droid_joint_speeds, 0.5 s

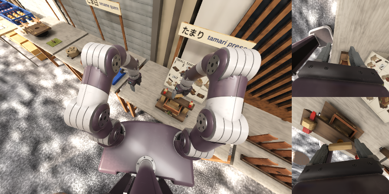R joints 0 13 31 106 -1 30 162, 396 -191 241, 0 -1 -100, 32 -95 0, 86. L joints -8 7 44 90 0 39 -107, 421 139 259, 0 0 -100, 90 -43 0, 58. Torso joints 814. Base. Camera 7 8 872, 48 6 -88, 13 -99 0

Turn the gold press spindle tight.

[0.00, 0.00, 0.00, 0.01, 0.00, -0.01, -1.83, 0.08, 0.00, 0.00, 0.00, 0.00, 0.00, 0.00, 0.00, 0.39, 0.000, 0.000, 0.000, 0.000]
